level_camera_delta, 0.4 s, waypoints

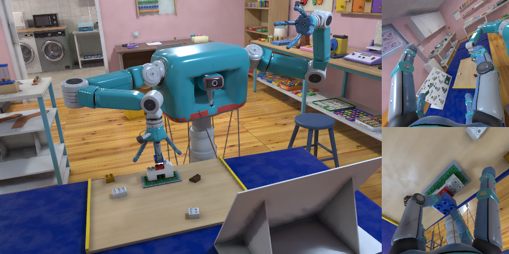R -152 548 1087, 0 100 1, -26 -1 96, 25, tips 0 -19 122, 85 0 117, 0 19 122, -81 0 120. L 378 140 1301, -74 7 -66, -66 -21 72, 126, tips 0 73 123, 73 0 123, 0 -73 123, -73 0 123. Base. Camera 658, -2 37 93, 100 6 0

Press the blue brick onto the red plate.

R499505500500501499485t500525484i500500500m500465474r495500497 L500500500 B500500500
